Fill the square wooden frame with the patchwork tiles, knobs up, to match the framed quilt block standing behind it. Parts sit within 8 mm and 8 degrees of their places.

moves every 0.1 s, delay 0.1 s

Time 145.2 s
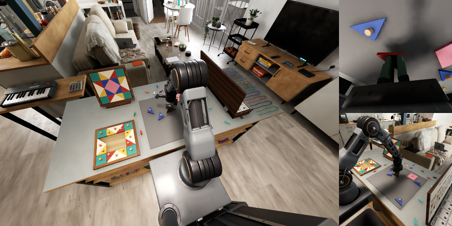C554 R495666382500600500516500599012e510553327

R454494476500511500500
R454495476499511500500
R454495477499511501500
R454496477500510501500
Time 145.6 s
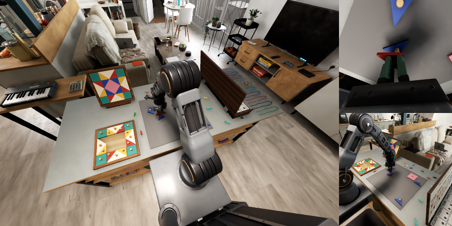C554 R478664373501600500531500595012e503551322

R454496476500510501500
R454497476500511500500
R455499477499511500500
R454500477499511501500
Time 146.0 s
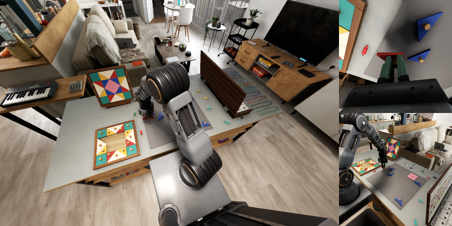C554 R455662361501600500548499588012e492552315

R455500477500511501500
R455500476500511500500
R454501476500511500500
R455502477500510501500
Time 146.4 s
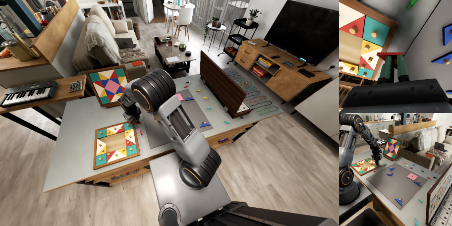C554 R435662351501600500562499579012e482556311

R455503477500510501500
R455504476499511501500
R455505477499511500500
R454505477500511500500
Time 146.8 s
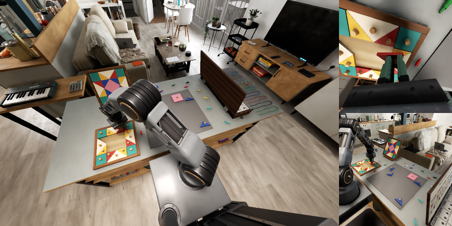C554 R418664342500600500572500569012e474561308

R455505477500511501500
R457506477500510501500
R463509481500510501500
R471513485500508500500
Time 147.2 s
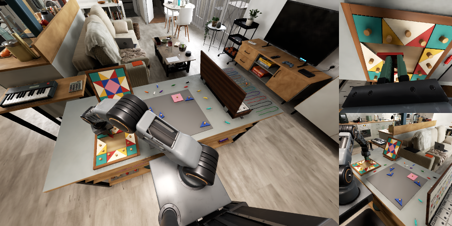C554 R398666332500600500583500556012e464572303

R484517492500505500500
R495518498
R501512501
R501504501
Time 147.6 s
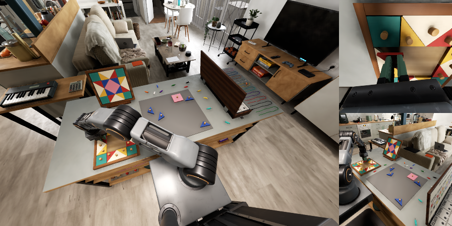C554 R390674328500600500587499549012e458581302

hold
hold
R500500501
R500502502
R500505501
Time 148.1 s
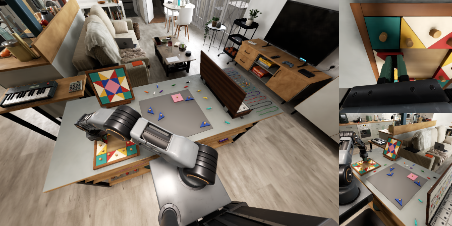C554 R389674328500600500587500549012e458581302

R500507500
R499506500
R497504501
R494503501
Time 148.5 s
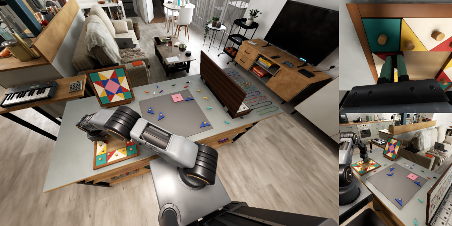C554 R389677328500600500587500549012e457583302

R492502500
R495501500
hold
hold
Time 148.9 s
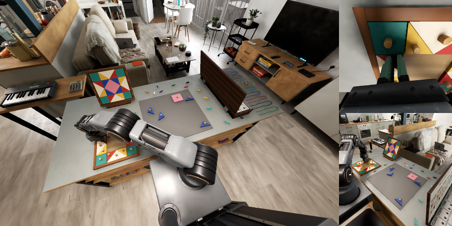C554 R387678328500600500587499549012e456587303

R500500500500500500510
hold
hold
hold
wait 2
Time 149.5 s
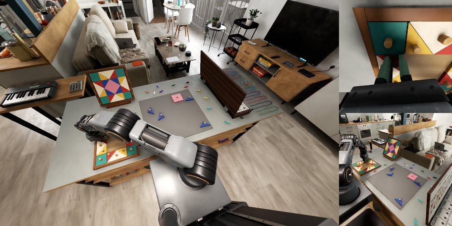C554 R387678328500600500587499549022e456587302

hold
hold
R500488500
R502476502
R510472509500498500500
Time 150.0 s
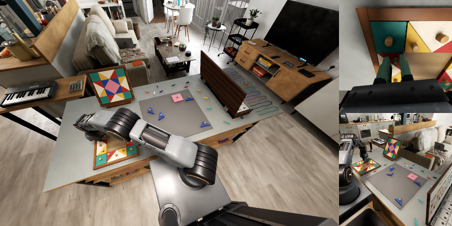C554 R387674328500600500587500549022e457585302

R520475517500495500504
R530482525500494500500
R537489531500494500500
R540493533500493500500
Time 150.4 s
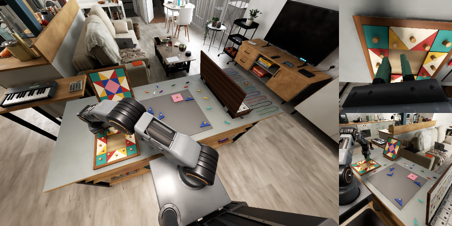C554 R397665337500600500583500555026e463574305

R540494533500493500500
R540495533500493500500
R540497533500494499500
R539498533500494499500
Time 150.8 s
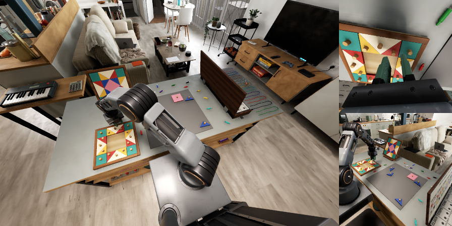C554 R415662351499600500577500564026e472566311

R539499533500493500500
R539501532500493500500
R540503532500494499500
R540504533501494499500
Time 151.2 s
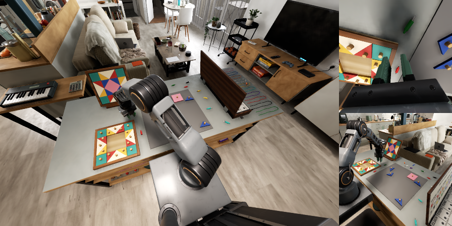C554 R432663366500600499570501571026e481562318

R540505533501493500500
R539507533500493500500
R539510532500494500500
R533517527500494500500
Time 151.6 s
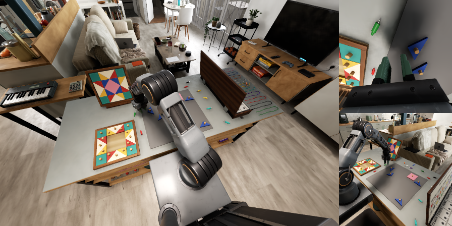C554 R450665380500600500562500578026e488563326

R525524520501495499500
R513517511501497499500
hold
R500500500
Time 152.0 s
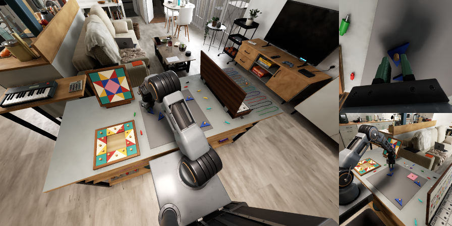C554 R459673387500600500557500582026e492568332

hold
R500502500
R500510501
R500518502
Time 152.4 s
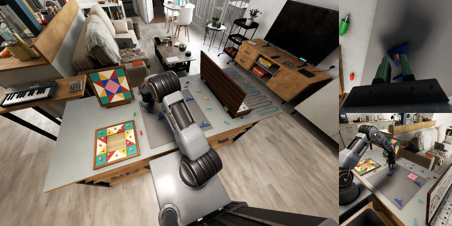C554 R459673388500600500557500582026e492568333

R500513502
hold
hold
R500500500500500500474
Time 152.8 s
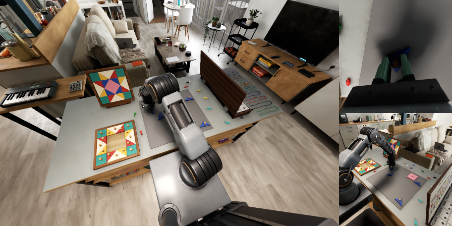C554 R459678388500600500557500582026e491571334

hold
hold
hold
hold
hold
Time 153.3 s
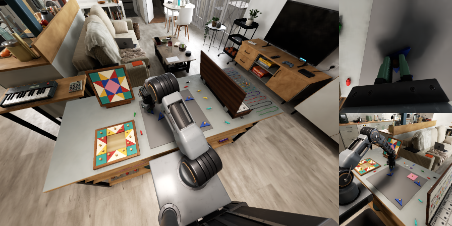C554 R459678388500600500557500582014e491571334

hold
hold
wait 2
R500488500
R499477498
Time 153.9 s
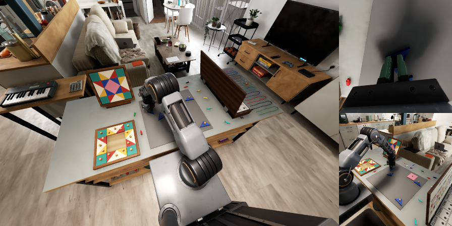C554 R459676388500600500557500582012e492570333

R492472489500497500500
R484474478500493500500
R476480467500491500500
R471488461499490500500
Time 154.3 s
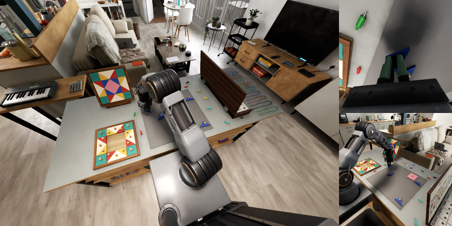C554 R452665379500600501550499586012e490562326

R469493459499490500500
R468494458500490500500
R469495458500490500500
R469497458499490501500
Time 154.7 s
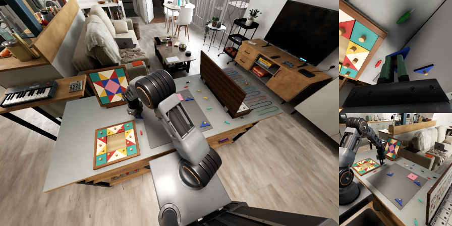C554 R440663363500600501538499593012e486558319

R469499459499490501500
R469499459500490500500
R469501457500490500500
R469503458500490500500
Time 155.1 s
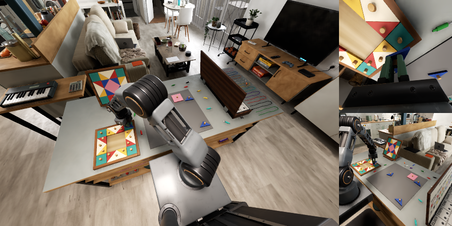C554 R426662345500600501523499597012e480557310

R469504458499490500500
R469505458499490500500
R469507458500490501500
R470508460500490501500
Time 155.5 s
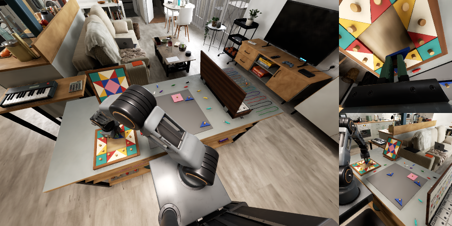C554 R413664326500600500508500600012e473559301

R475511466500491500500
R481514474500492500500
R489517486
R497518496
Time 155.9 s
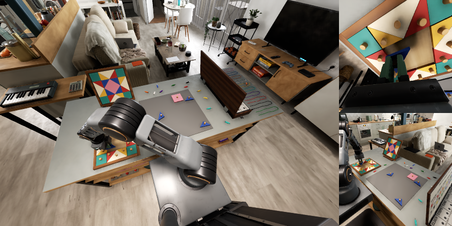C554 R402671312500600501495499600012e464566294

R500512500
hold
R500500500
hold
R500501500
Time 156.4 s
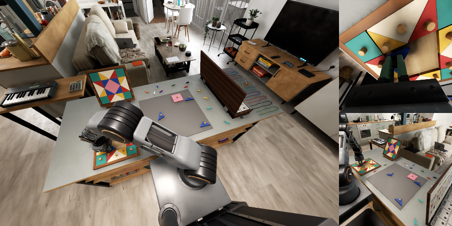C554 R402674312500600500495500600012e463568295

R500504500500499500500
R500508500
R500508499
R500505498
